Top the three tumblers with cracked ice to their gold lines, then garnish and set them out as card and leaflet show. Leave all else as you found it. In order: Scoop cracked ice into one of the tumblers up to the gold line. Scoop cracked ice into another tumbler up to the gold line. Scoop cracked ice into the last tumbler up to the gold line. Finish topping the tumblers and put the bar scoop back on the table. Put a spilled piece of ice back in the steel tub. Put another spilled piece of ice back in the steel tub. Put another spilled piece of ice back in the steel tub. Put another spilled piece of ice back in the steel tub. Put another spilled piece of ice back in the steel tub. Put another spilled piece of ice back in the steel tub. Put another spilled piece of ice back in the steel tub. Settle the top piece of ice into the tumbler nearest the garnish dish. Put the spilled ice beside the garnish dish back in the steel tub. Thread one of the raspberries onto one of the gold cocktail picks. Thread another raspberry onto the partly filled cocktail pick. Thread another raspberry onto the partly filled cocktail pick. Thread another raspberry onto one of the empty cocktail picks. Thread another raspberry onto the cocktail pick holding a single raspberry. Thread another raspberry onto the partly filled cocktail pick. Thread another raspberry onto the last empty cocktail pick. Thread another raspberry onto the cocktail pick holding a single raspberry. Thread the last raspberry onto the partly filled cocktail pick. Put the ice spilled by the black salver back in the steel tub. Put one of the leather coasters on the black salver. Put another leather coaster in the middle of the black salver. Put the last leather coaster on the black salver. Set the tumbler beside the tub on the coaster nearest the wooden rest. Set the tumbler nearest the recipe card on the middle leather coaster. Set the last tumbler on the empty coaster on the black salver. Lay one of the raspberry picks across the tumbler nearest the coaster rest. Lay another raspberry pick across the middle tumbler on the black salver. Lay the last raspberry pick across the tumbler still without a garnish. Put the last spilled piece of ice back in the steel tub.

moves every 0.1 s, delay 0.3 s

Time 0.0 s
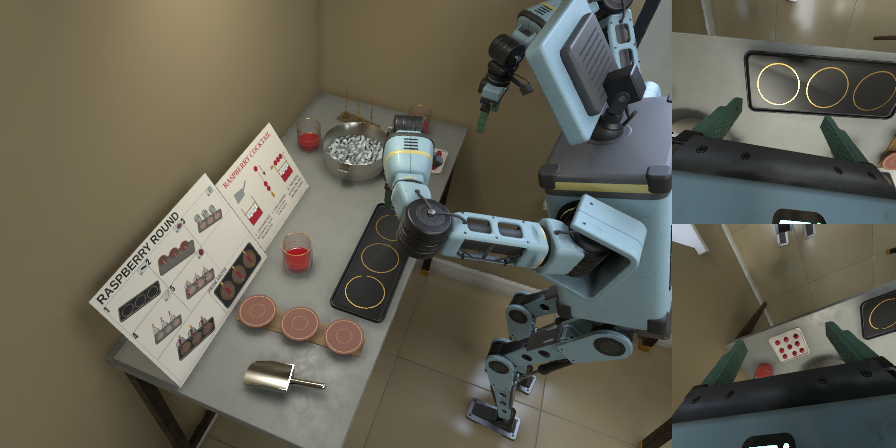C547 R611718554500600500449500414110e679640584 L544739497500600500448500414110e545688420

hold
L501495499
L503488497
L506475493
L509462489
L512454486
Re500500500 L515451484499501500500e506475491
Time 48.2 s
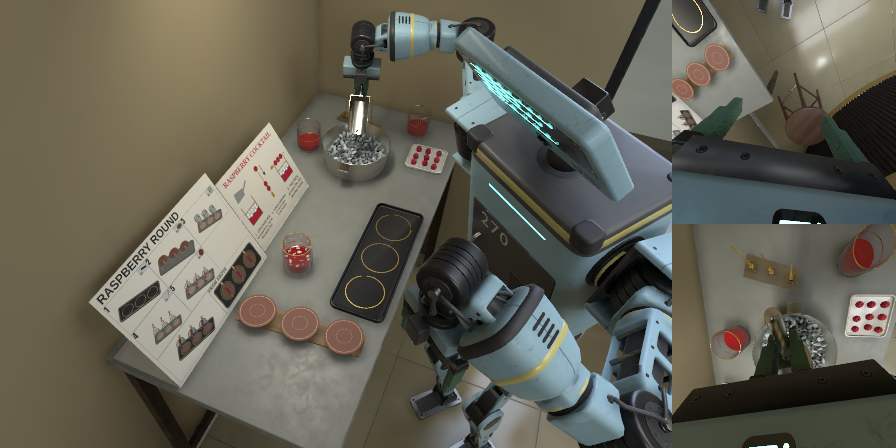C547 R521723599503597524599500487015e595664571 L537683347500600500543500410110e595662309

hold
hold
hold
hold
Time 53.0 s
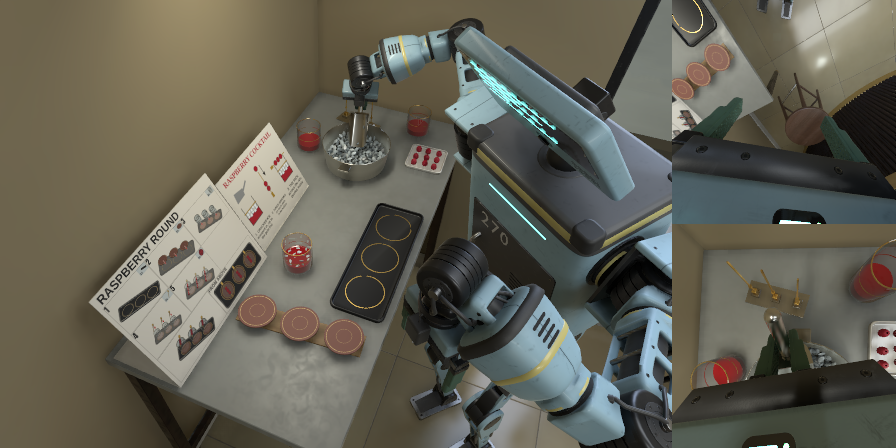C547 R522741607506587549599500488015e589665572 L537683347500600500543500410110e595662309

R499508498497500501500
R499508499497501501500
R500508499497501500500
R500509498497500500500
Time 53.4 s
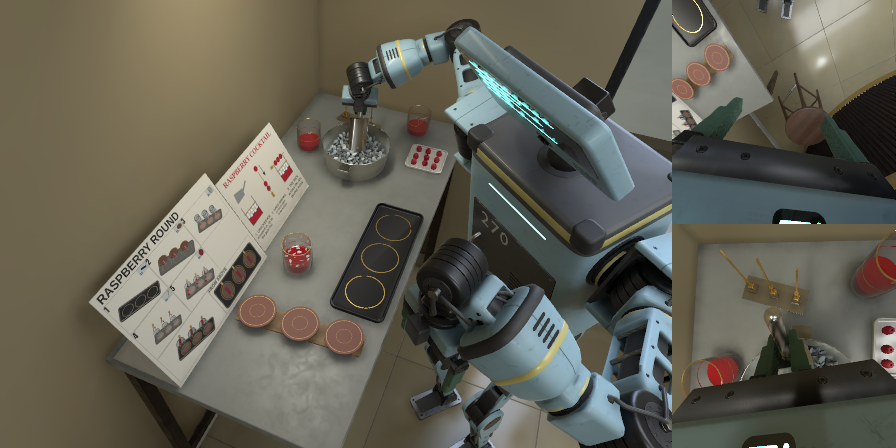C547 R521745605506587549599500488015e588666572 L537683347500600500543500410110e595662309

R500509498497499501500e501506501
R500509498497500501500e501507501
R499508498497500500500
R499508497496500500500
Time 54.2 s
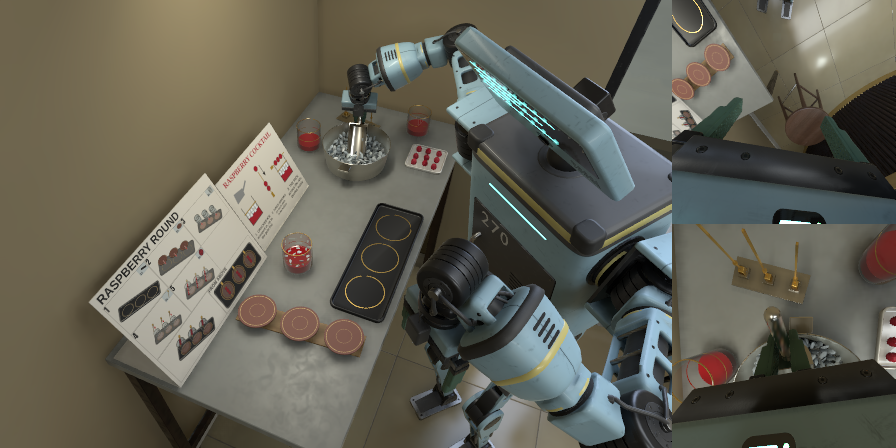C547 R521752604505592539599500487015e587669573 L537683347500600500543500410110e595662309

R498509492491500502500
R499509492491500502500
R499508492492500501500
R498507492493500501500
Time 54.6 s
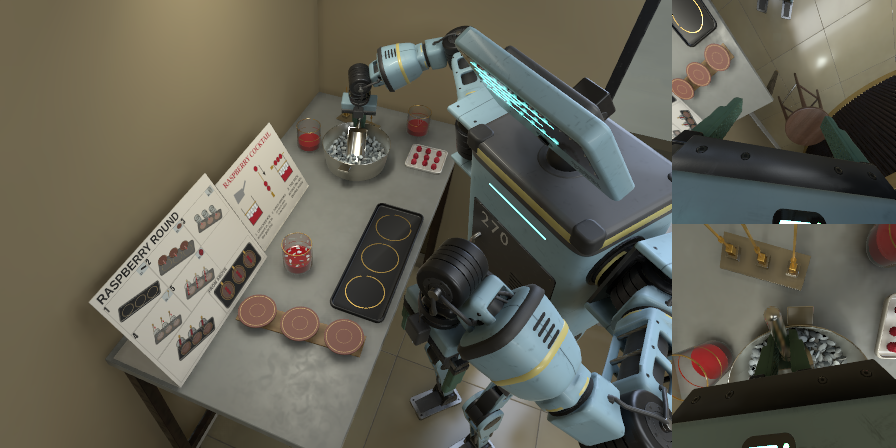C547 R521755601504596526599500487015e588671573 L537683347500600500543500410110e595662309

R498506491494500501500
R499505490495500501500
R499504490496500500500
R499504491496500500500
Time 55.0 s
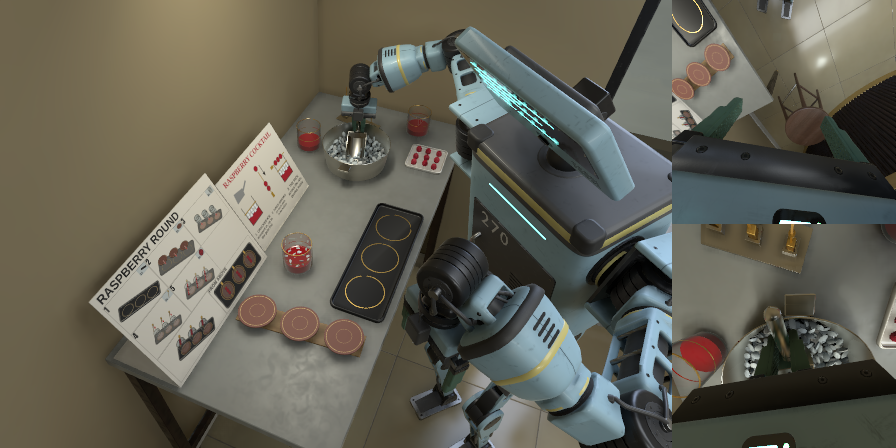C547 R520759598502599515599500487015e588674573 L537683347500600500543500410110e595662309

R499504493497500501500
R499503494497500501500
R499503494
R499502494498500500500
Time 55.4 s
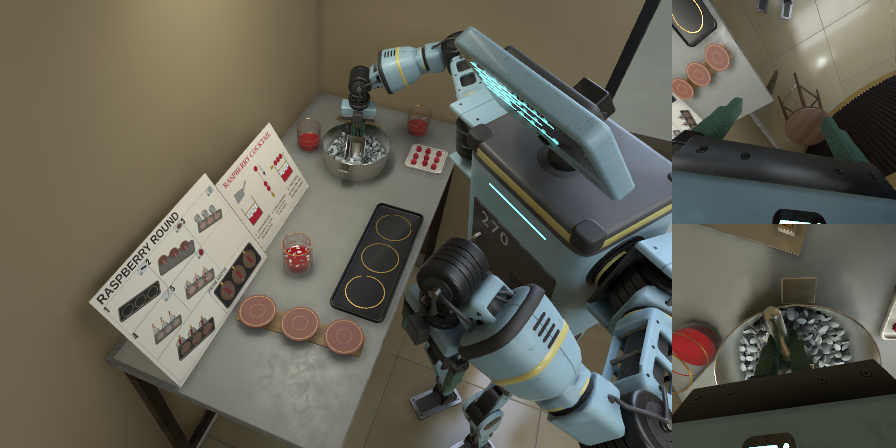C547 R520761593501600507599500487015e587675573 L537683347500600500543500410110e595662309

R499500496497500500500e502506500
R500498500496500501500e503506500
R501495503493500501500
R501491504491500501500
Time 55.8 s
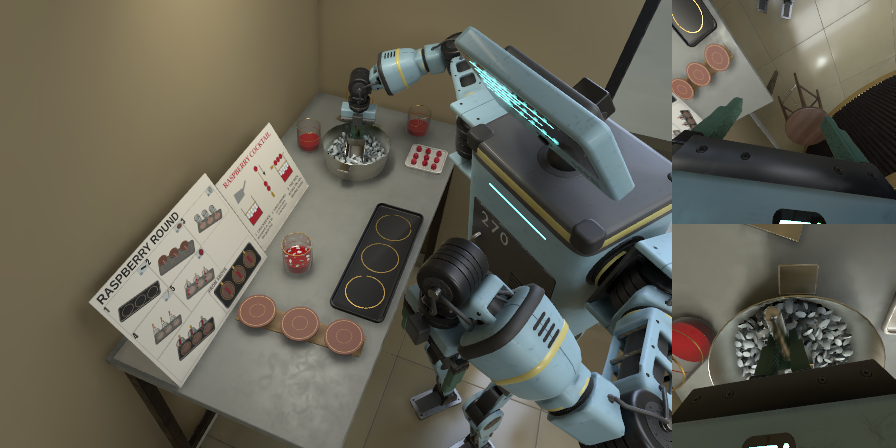C547 R519762590500600503599500487015e587676573 L537683347500600500543500410110e595662309

R500490504490500502500
R500490505489500502500
R500490506486500502500
R500490505484500502500
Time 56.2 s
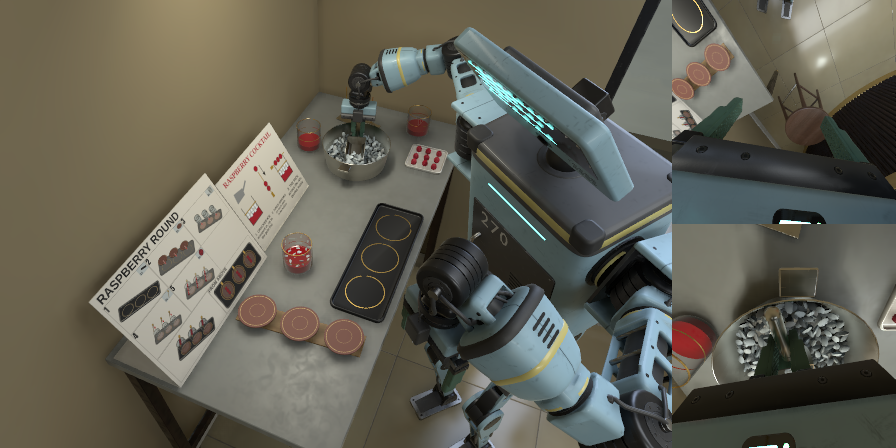C547 R520760591499600494599500487015e588678573 L537683347500600500543500410110e595662309

R500490506483500503500
R500489507482500503500
R501487509482500502500
R500484509483499502500
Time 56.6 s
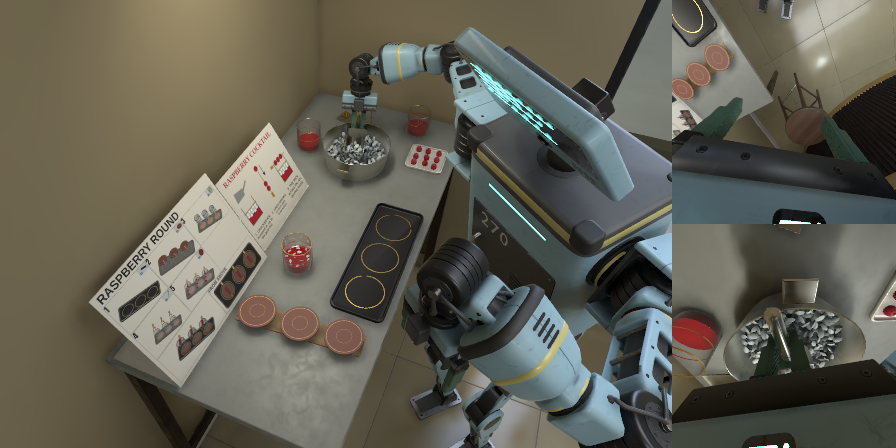C547 R520756594497596474599500487015e586681573 L537683347500600500543500410110e595662309

R496485497487498502500
R492488482491498501500e497505499
R490491466495497500500
R488495455498496500500
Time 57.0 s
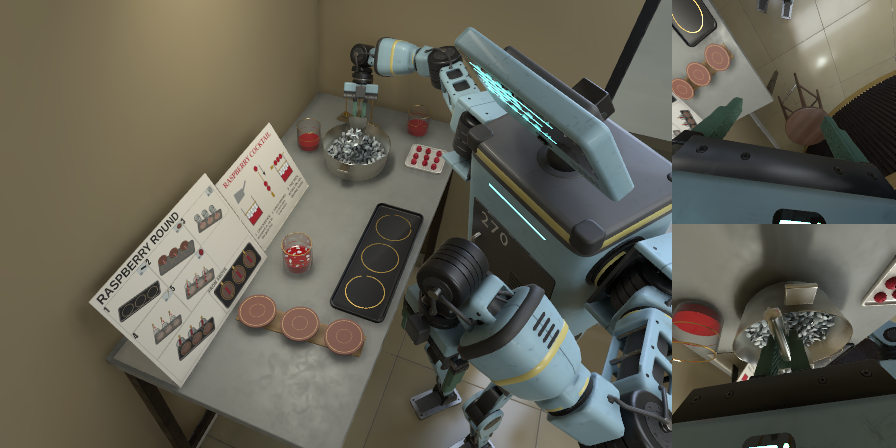C547 R520751597493585448599500487015e577686573 L537683347500600500543500410110e595662309

R487497451500496500500
R487498451500496500500e511500500
R488500450499495500500
R488501450499496500500
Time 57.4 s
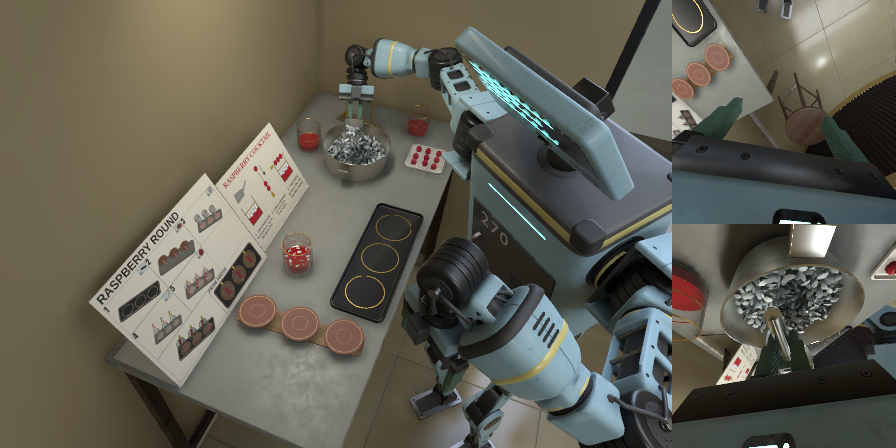C547 R516747584495581441600500492015e580686573 L537683347500600500543500410110e595662309

R489502450499496500500
R490502450500496500500e494501500
R490503449500496500500e491503500
R490502449499496500500e487501499
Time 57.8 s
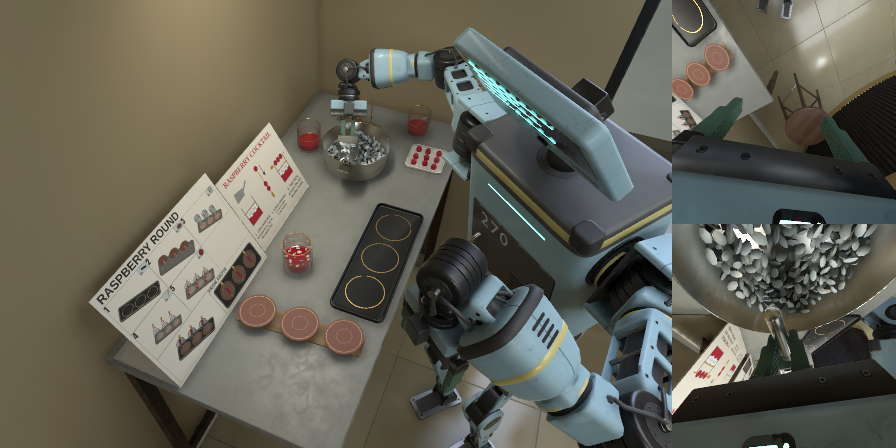C547 R510747562499581441600500499015e582685573 L537683347500600500543500410110e595662309

R491502450499496500500e484499499
R492501450500496500500e480500498
R491498450500496500500e479497498
R493500453500496499500e474498496
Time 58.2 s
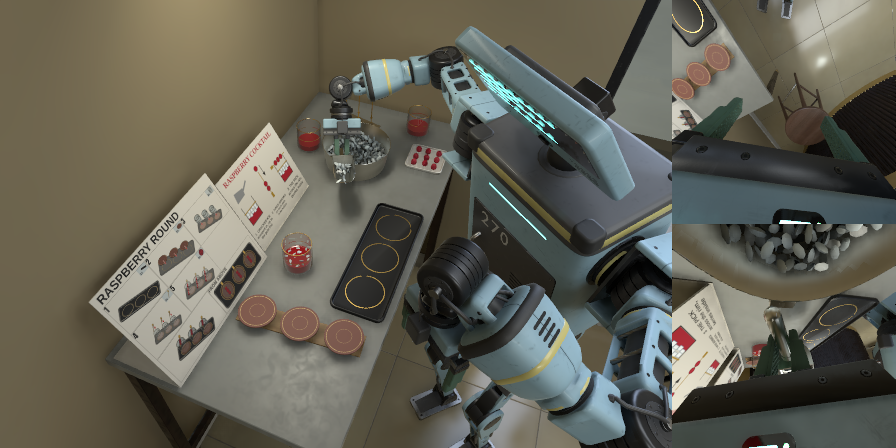C547 R505748539503581441600500505015e578685573 L537683347500600500543500410110e595662309

R494498462499497500500e479499496
R495498474e486500497
R498499487500499500500
hold
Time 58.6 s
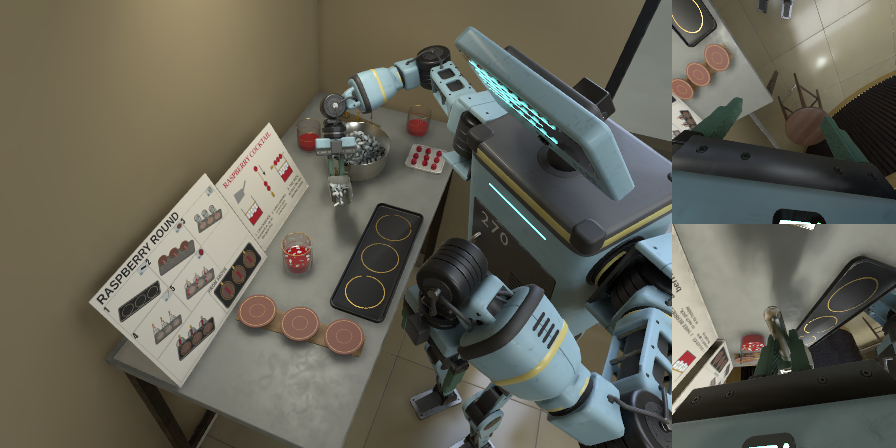C547 R502749520506581441599500510015e569685572 L537683347500600500543500410110e595662309

hold
hold
hold
hold
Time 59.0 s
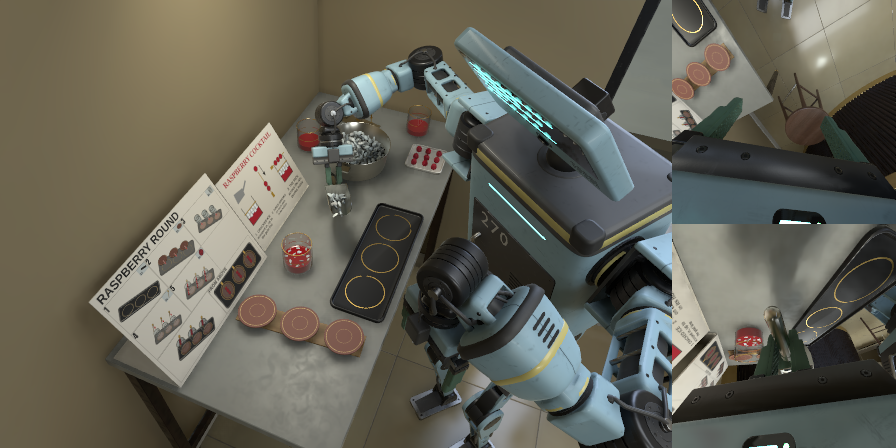C547 R501748510508581442599500513015e564684571 L537683347500600500543500410110e595662309

hold
hold
hold
hold
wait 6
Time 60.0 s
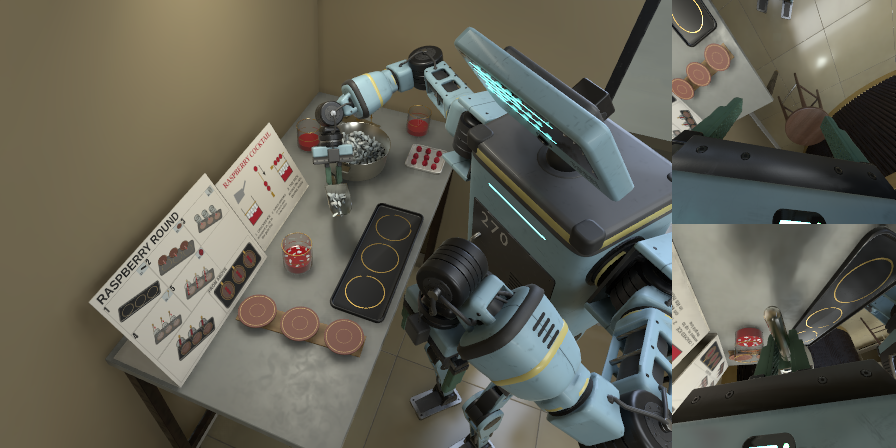C547 R501748510508581441599500513015e565684571 L537683347500600500543500410110e595662309

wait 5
R493500498501500500500
R484500497502500501500
R474500495503500501500
R466501494505500500500
R462501493506500500500
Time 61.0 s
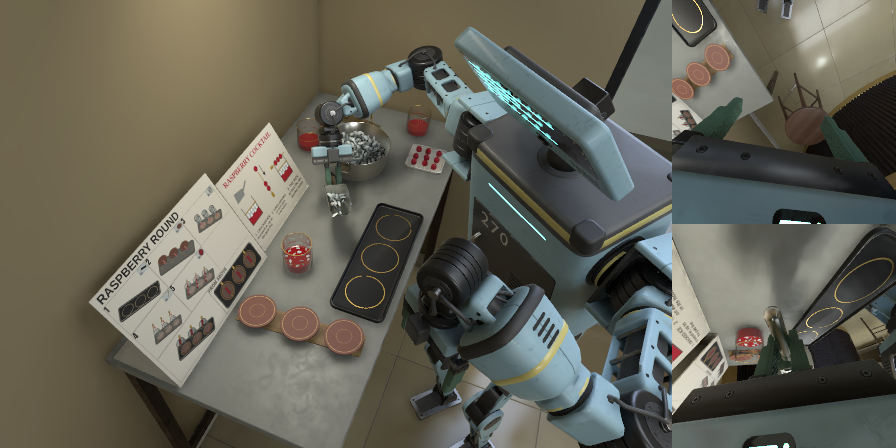C547 R499748510508581442599500513015e563684571 L537683347500600500543500410110e595662309

R461501493506500501500
R462501493506500502500
R465500494507500502500
R474498495509501502500
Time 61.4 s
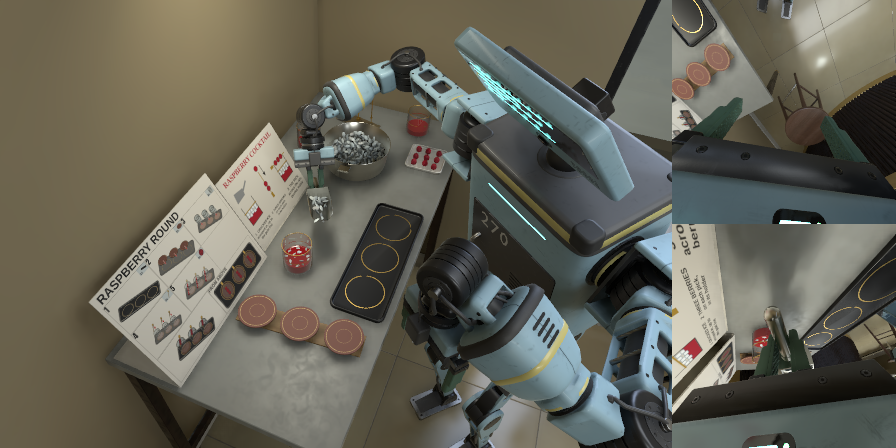C547 R485749507508585448599499513015e549683566 L537683347500600500543500410110e595662309

R484497496511501502500
R493495497513500502500
R499494497514499501500
R501493497514500501500
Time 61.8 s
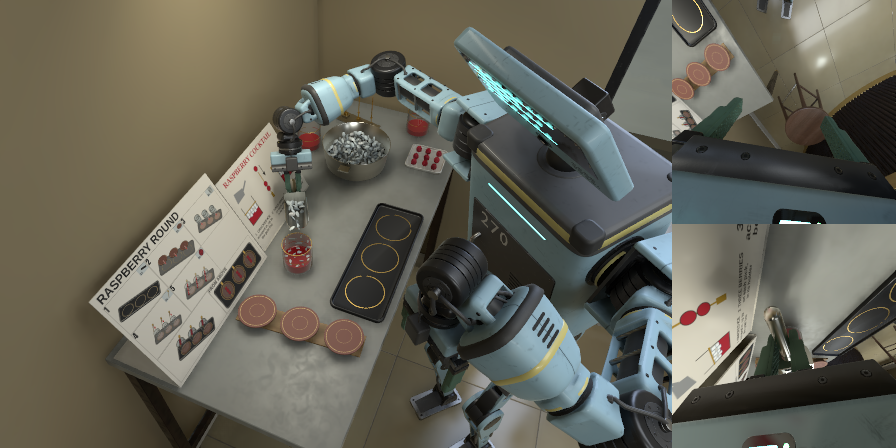C547 R471749504506590458599500513015e536682558 L537683347500600500543500410110e595662309

R501492497514500502500
R501492497513500502500
R501492497511500501500e492493493
R501493496510500501500
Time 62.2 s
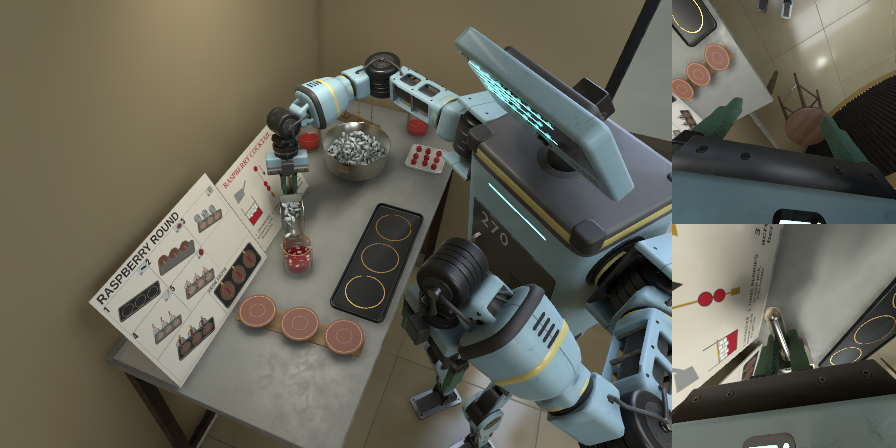C547 R469747503503597477599500513015e532681555 L537683347500600500543500410110e595662309

R500493496510500501500
R501495496509500501500
R501495497508500501500
R501496497507500501500
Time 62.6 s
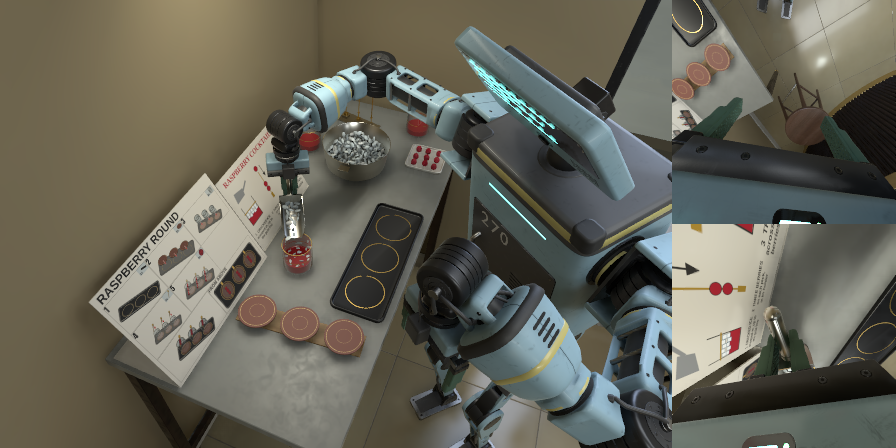C547 R469743502500600495599500513015e528679552 L537683347500600500543500410110e595662309

R501496497506500501500
R500496497505500500500
R500496497505500500500
R500496497506500501500
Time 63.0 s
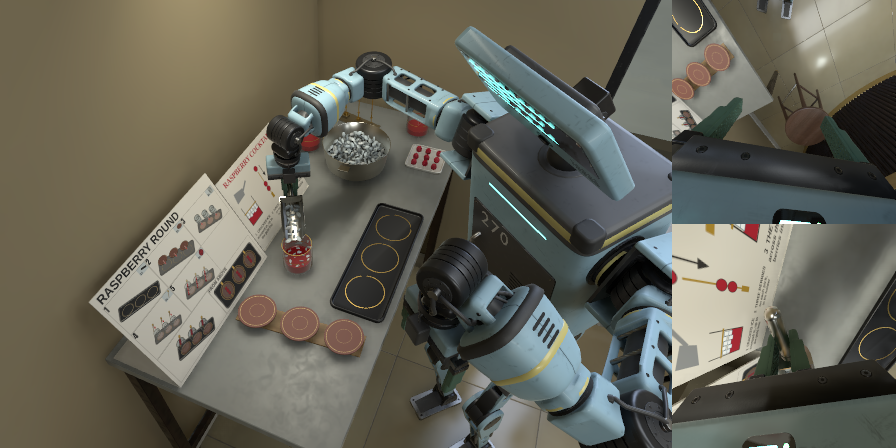C547 R469741500499600508599500513015e525678549 L537683347500600500543500410110e595662309

R501496497506500501500
R501496497505500501500
R500496497505500500500
R500496496505500500500
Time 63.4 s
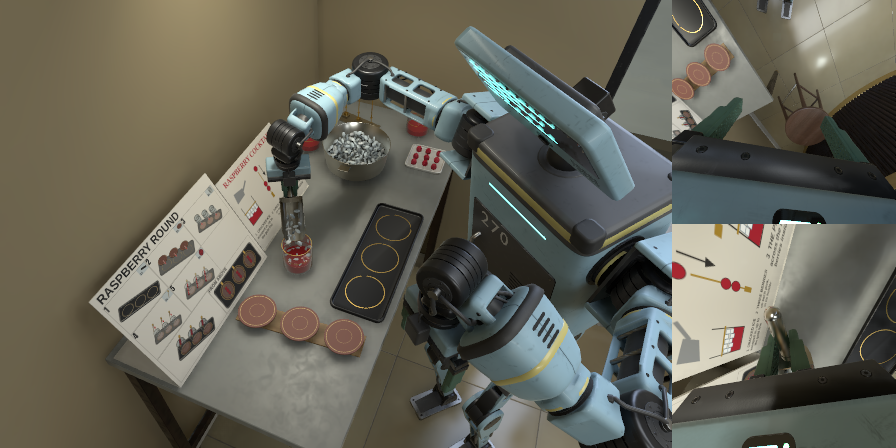C547 R470740498498599516599500513015e522677546 L537683347500600500543500410110e595662309

R500496497506500501500
R501496496506499501500
R501495496506500501500
R501495495506500501500
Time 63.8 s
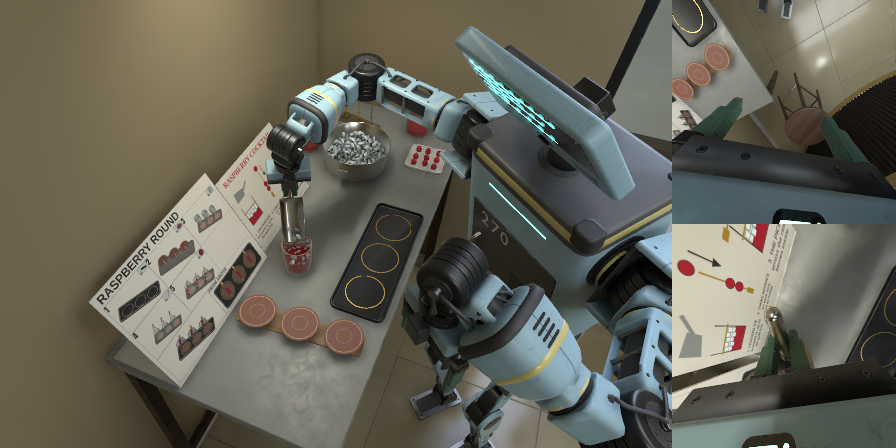C547 R470738497497597524599500513015e520676543 L537683347500600500543500410110e595662309

R501495495506500501500
R500495495507500501500e492493488
R500495495507500500500
R501496495505500500500
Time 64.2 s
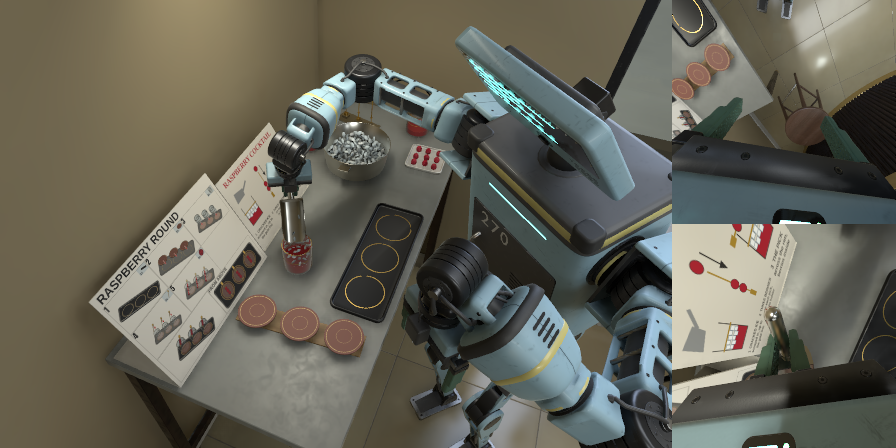C547 R470736495495594533599500513015e517674539 L537683347500600500543500410110e595662309

R501496496504500501500
R500497498
R500498499501500500500
R500498500
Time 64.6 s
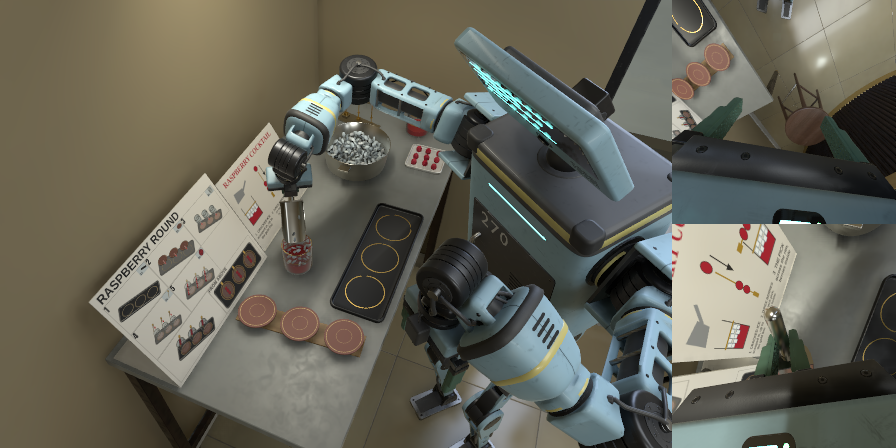C547 R470734493494591542599500513015e514672534 L537683347500600500543500410110e595662309

R500498501499500500500
R500499504493500499500
R499500508488500498500
R499501511484500498500
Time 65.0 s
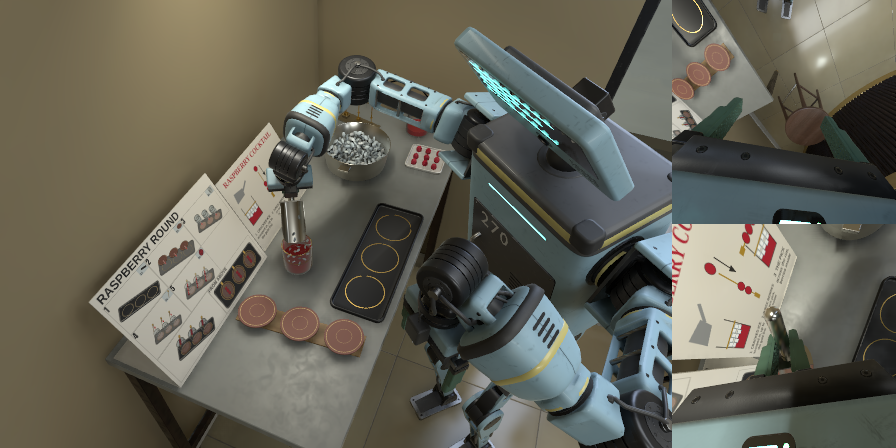C547 R470733492494590544599500513015e513672533 L537683347500600500543500410110e595662309

R499502512482500498500
R499505511482500498500
R498508510481500498500
R498511509481500497500
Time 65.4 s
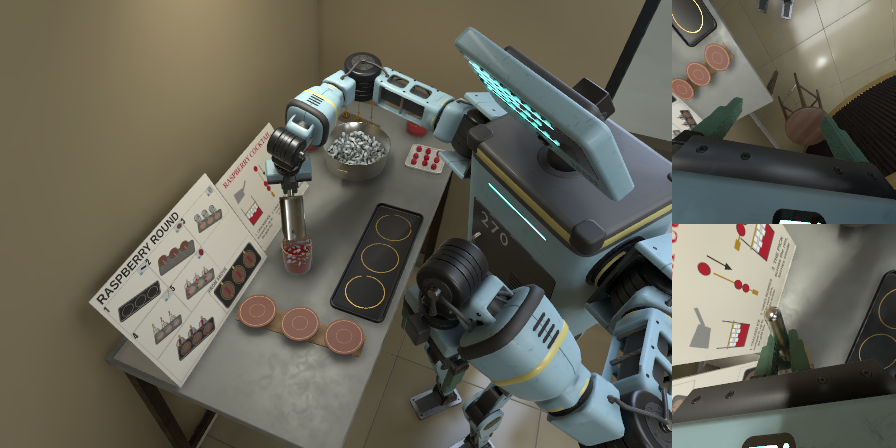C547 R470733495496596529599500513015e518673541 L537683347500600500543500410110e595662309

R499511510482500497500
R500509512484498498500
R501506516486495499500
R504501521491489499500
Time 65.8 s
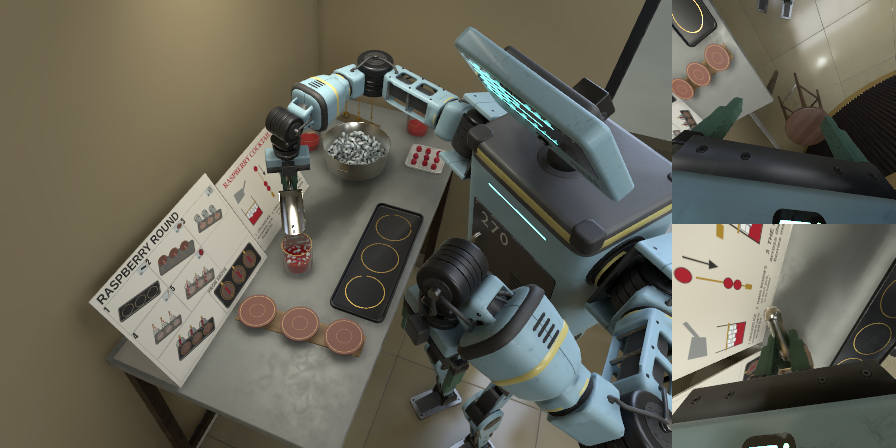C547 R469737500500600501599500513015e527677550 L537683347500600500543500410110e595662309

R508498526496485499500
R508497527499483500500
R508496526499481500500
R508496524499481499500
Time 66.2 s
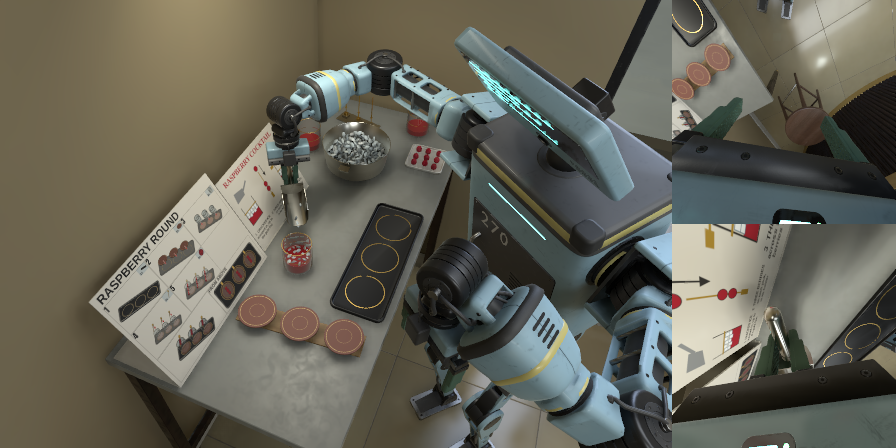C547 R470739508504598482597500522015e534680557 L537683347500600500543500410110e595662309

R507496523500482500500
R507497523500482500500
R506497523499481500500
R506498523499481500500
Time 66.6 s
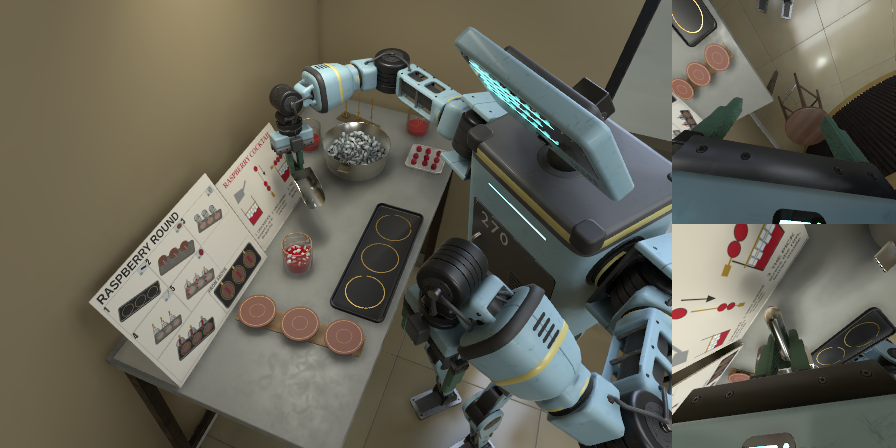C547 R474738519510598482588500548015e538681560 L537683347500600500543500410110e595662309

R506499523500482500500
R506499524500482500500
R507500527500482499500
R508501529500482499500
